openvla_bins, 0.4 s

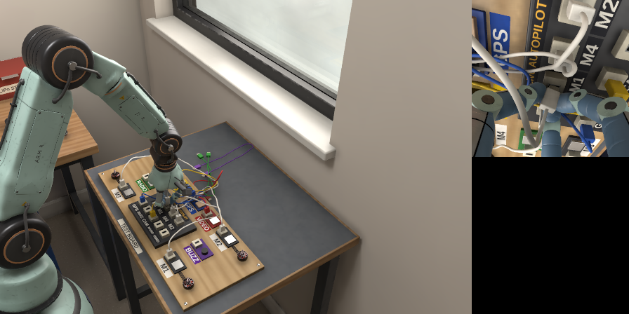R -201 127 1286, -9 71 70, -96 12 -24, 7, tips 0 -13 146, 2 11 141, -8 7 148. Base. Camera 934, 0 -79 -61

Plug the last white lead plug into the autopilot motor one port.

128 126 127 134 135 123 10 128 117 133 139 136 134 134 122 127 128 128 128
